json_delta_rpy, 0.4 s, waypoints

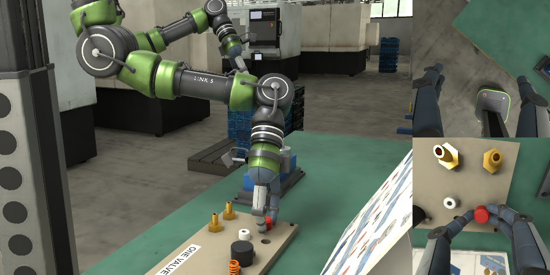R 481 -375 32, 0 0 -100, 36 93 0, 21, tips 0 -20 146, 12 18 146, -12 18 147. L 507 236 219, 37 7 -93, 8 -100 -4, 126, tips 0 75 145, 12 -74 147, -12 -74 147. Base. Camera 376 -1107 397, 0 97 -26, 100 -1 -3

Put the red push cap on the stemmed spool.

{"right": {"position": {"x": 3.6, "y": 9.8, "z": 36.2}, "rotation": {"roll": 0.0, "pitch": 0.1, "yaw": 2.4}, "grip": 0.05, "thumb": {"thumb_x": 0.0, "thumb_y": 4.9, "thumb_z": -1.5}, "index": {"index_x": 0.0, "index_y": -4.1, "index_z": -1.4}, "middle": {"middle_x": 0.0, "middle_y": -3.2, "middle_z": -1.4}}, "left": {"position": {"x": 0.1, "y": -0.1, "z": 0.0}}, "base": {"forward": 0.0, "left": -0.2, "turn_left": 0.0}}
